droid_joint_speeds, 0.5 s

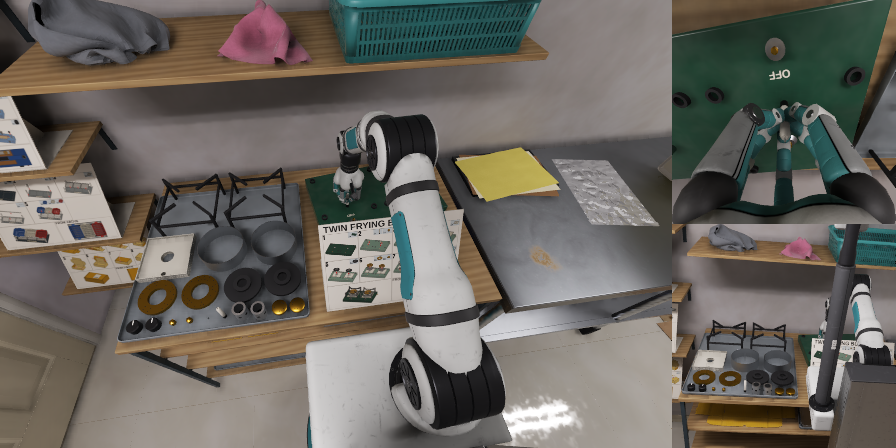R joints -3 56 75 0 49 -33, 705 36 103, 0 0 -100, 81 59 0, 5, tips 0 -10 145, 10 -4 146, 7 9 146, -6 9 145, -9 -3 146. Torso joints 839. Base. Camera 13 177 896, 59 -8 -81, -14 -99 0

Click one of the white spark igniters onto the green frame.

[0.00, -0.06, 0.04, 0.00, 0.02, 0.00, 0.89, 0.000, -0.010, 0.010, 0.014, -0.004, 0.016, 0.008, 0.012, 0.015, -0.009, 0.012, 0.015, -0.013, -0.005, 0.015, 0.001, 0.000, 0.000, 0.000]
